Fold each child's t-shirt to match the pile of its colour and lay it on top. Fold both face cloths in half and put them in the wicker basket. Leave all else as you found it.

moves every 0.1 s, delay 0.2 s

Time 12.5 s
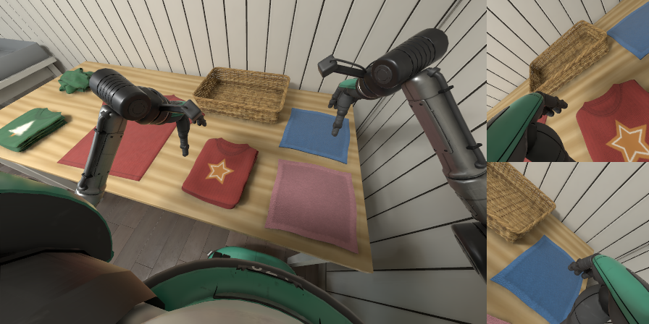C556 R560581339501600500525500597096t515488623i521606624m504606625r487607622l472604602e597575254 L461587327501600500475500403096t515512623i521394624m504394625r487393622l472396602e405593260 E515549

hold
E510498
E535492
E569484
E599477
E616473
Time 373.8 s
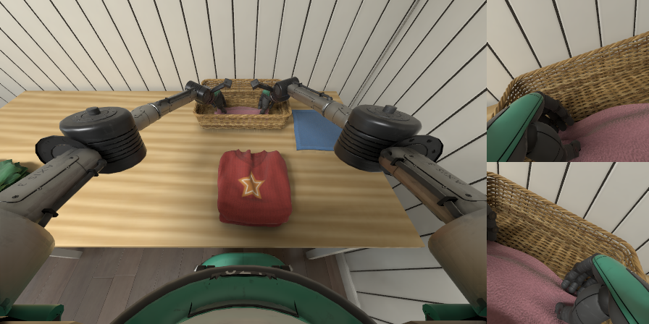C555 R519620403477597506501494600020t516531624i521565625m504567625r488564621l473566609e554556297 L477621405533593515513511402024t516471624i521432625m504433625r488432622l472428609e439556296 E500549

R501504498t501517493i499491497m500494498r500497500 L501502498498501501500t501482495i500510497m501505498r500505500l500507500
Rt501516493i499490497m500494498l500498500 L501502498499501501500t502474490i500515496m501508497
Rr499497500l500498500 L501501498499501501500t502475489i500514496m500508498
R501504498498501500500t502519491i500487496m500494498 L500501498498501501500t502482491i499511496m500507498r500503500l500502500
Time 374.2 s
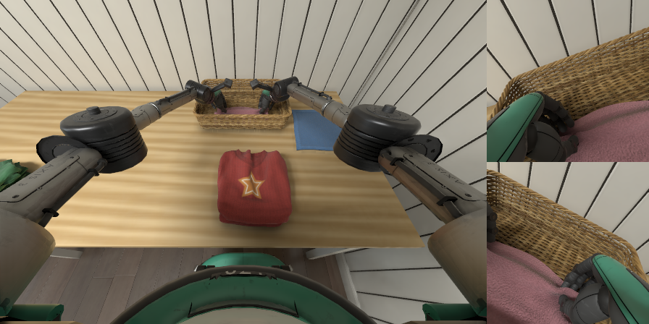C555 R519620403478597505500495600006t516541621i520562624m504563624r488561621l472563609e554555297 L477622405531594513511510401002t517456620i521440623m504438624r488437622l472435610e439556296 E500549

R501504498498501499500t502521490i500485495m500493498 L501501498498502501500t501484492i499513496r500504500l500503500
R501504498t503522490r500499501l500499500 L501501498i499513496m500506499r500504500l500504500
Rt503523488i499484494m500493497r500499501l500498500 L501502498498501501500t501487494i500513496m500506498r500504500
R501505497498500500500t503524488i499483494m500492497r500498500 L500502498498501501500t501486493i500513495m500507498l500503500
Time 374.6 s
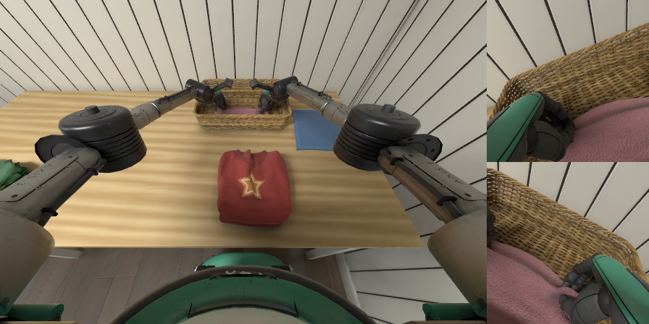C555 R519620403479598504501496600005t516542621i521562625m504561624r487559621l472561609e554555297 L477621404530595511508508401000t518449618i521442624m504441624r488440622l472439610e439556296 E500549

Rr500498500 L501502498498502501500t501485493i499514495m501507498r500504500l500503500
R501505498498500499500l500499500 L500502498
R501505498t503524487i499482493m501492497l500499500 L500502498498501501500t501485492i499515494m501508497r500503500l501502500
R501505497r500499500 L500502498498501501500i499517494r500503500l501502500
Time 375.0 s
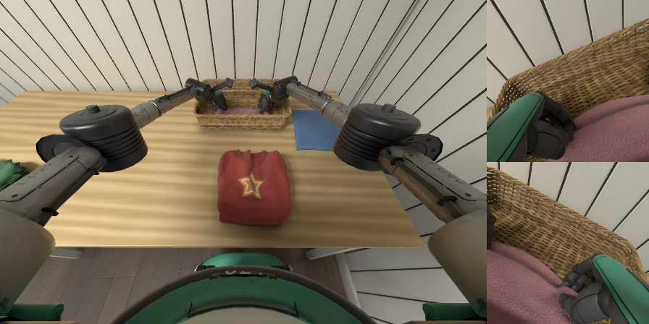C555 R519620403479598503501497600004t516543621i521562625m504561624r487557621l472560609e553555298 L477621403529595508506506400000t518447618i521441625m504443624r488444622l472442610e439555297 E500549

Lt501485491i499517493
Li499517493m500508496l500502500
R501505499498500500500
hold
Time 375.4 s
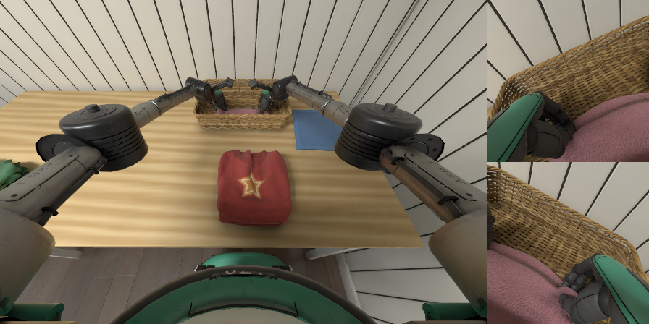C555 R519620402480598503501497600004t517543621i521562625m504561624r488557621l472559609e554555298 L477621402528596506505505400000t517447618i521442625m504444624r488446622l473444610e440555297 E500549

Lt502484492r500501500
Li498517493
hold
Lt502484491i498518493m501508497r500501500l500501500
Li499519492m501509496r500502500
hold
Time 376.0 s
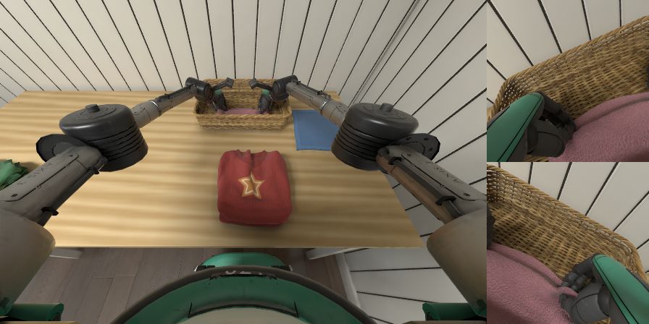C555 R519620402480598502500498600004t517543621i521562625m505560624r488557621l472559609e553555298 L477621402528596506505505400000t517447619i521441625m504445625r488447622l472446610e440555297 E500549

L500501500
L500499500t501492496i499515495m500506498r500499500l500499500
L500496500t499508503i500505498m500500499r500495500l500494500
L500493501t498518506i500499500m500496501r500493500l500493500
L500490501t498519506i500500499
L500489500t499518503i500496500m500493500r500494500l500494500
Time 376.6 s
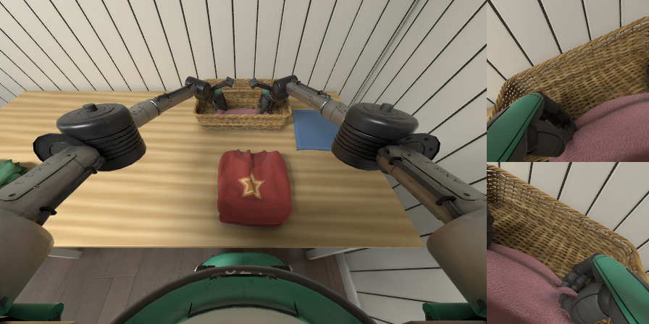C555 R519620402480598502501498600004t517543621i521562625m505560624r488557621l472559609e553555298 L477620402528596506505505400000t517450620i521442625m504445625r488445622l472443610e438554297 E500549

L500489500t499509501i500498500m500497500r500497500l500497500
L500491501t500506500i500495501m500495500r500495500l500494500
R501504498 L501493501500501501500t500502500m500498500l500497500
R501503498 L501495500502506503500t500503500i500495500m500496500r500495500l500496500
